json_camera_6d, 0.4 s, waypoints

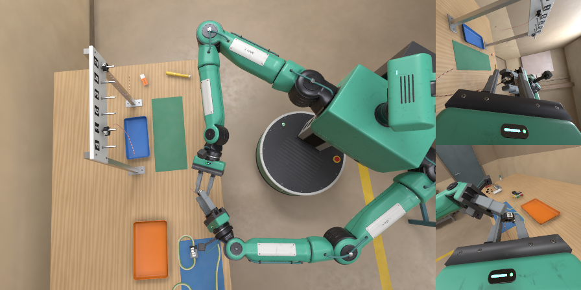R -55 166 982, -24 97 9, -95 -25 16, 29. L -59 186 967, -55 -79 27, 30 -49 -82, 42. Camera 1261, 0 -19 -98
{"right": {"position": [-0.055, 0.166, 0.982], "rotation": [-0.175, 0.050, -0.983, -0.955, -0.252, 0.157], "gripper": 0.029}, "left": {"position": [-0.059, 0.186, 0.967], "rotation": [-0.780, 0.372, -0.504, 0.297, -0.489, -0.820], "gripper": 0.042}}

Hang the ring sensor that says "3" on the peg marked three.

{"right": {"position": [-0.065, 0.139, 0.981], "rotation": [-0.173, 0.049, -0.984, -0.953, -0.261, 0.155], "gripper": 0.019}, "left": {"position": [-0.054, 0.210, 0.955], "rotation": [-0.778, 0.370, -0.508, 0.300, -0.492, -0.817], "gripper": 0.042}}
